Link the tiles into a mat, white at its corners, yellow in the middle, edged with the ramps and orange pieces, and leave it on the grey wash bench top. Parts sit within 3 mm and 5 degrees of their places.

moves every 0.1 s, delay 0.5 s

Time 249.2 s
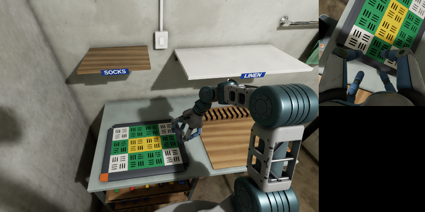C543 R532653368466594493514512598071t500455657i545500657m500545658r455500658e568556313

R557499504499493498500
R556500503499493497500
R556499500499494497500
R556499498499494497500
R557499496499493498500e524515502
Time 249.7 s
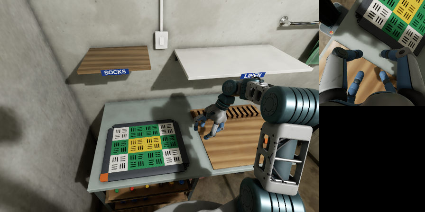C543 R562653372470594487502514599071t500455657i545500657m500545658r455500658e580561318

R557499495499493498500
R557499493499493497500
R556499493499494497500
R556498492499494497500
R556498492498493497500
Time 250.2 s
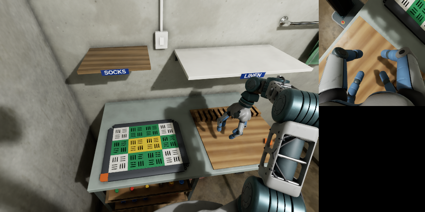C543 R592652371475595482490516598071t500455657i545500657m500545658r455500658e591567320

R555499492499493497500
R552500493499494498500
R546502494499495498500
R537504496499495498500
R525507498
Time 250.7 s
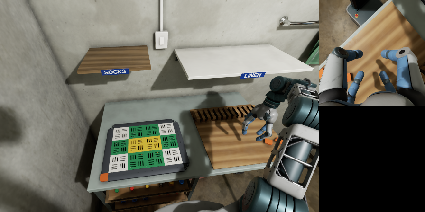C543 R622651366481595477479519596071t500455657i545500657m500545658r455500658e604576321

R514509500500498498500
R506506501
hold
hold
hold
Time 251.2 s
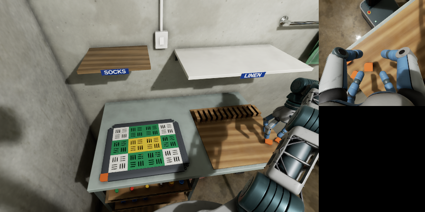C543 R644653363485595474471521593071t500455657i545500657m500545658r455500658e613587323

hold
R499509501
R498518501
R499526501
R500527500
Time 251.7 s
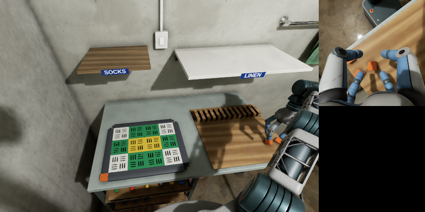C543 R646655363486596474471521593071t500455657i545500657m500545658r455500658e614590323

R499524500
R499518500
R500509500
hold
R500500500
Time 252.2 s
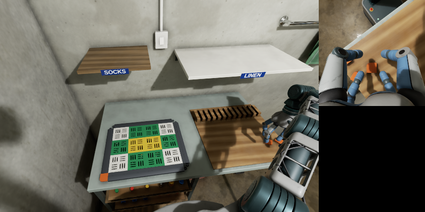C543 R645664363486596474471521593071t500455657i545500657m500545658r455500658e616598323

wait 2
Rm500496500r504500500
hold
Rr504500500
Rm500496500r504500500
Rm500496500r504500500
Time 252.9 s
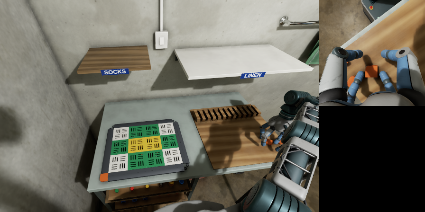C543 R645669363486596474471521593071t500455657i545500657m500545658r455500658e617602323

Rr504500500
Rm500496500r505500500
Rm500496500r505500500
Rm500496500r505500500
Rm500496500r505500499
Rr506500499
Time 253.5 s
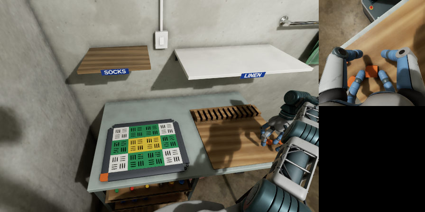C543 R645669363486596474471521593065t500455657i545500657m500539657r461500658e617602323

Rm500496500r507500498
Rm500495500r507500498
R500496500500501501500m500494499r508500498
R500488499m500492498
R500480499
